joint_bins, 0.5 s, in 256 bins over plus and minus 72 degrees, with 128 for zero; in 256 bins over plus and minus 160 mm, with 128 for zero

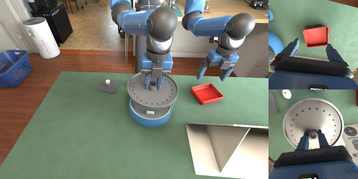R joints -26 30 80 0 -110 26, 554 12 164, 0 0 -100, 0 100 0, 33. L joints 10 5 109 0 -114 -10, 445 281 121, 0 0 -100, 0 100 0, 94. Torso joints 764. Base. Camera 915 -42 524, -68 -3 -73, -5 100 1

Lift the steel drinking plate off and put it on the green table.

146 124 137 128 122 110 1 128 128 128 128 128 128 255 128 128 128 128
